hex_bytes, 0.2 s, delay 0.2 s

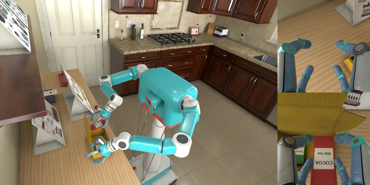R -211 875 909, -58 77 -28, 14 44 89, 63, tips 0 -36 123, 36 0 123, 0 40 123, -40 0 123. L -177 850 636, -78 63 4, -40 -55 73, 66, tips 0 40 123, 40 0 123, 0 -40 123, -39 0 123. Base. Camera 1029, 5 55 83, 100 -9 0

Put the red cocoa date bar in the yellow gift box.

8008008008018017E69DE8008008008008008008008008008008008007FA7F87FF8008008007A0800800800800800800800800800800800800800800800
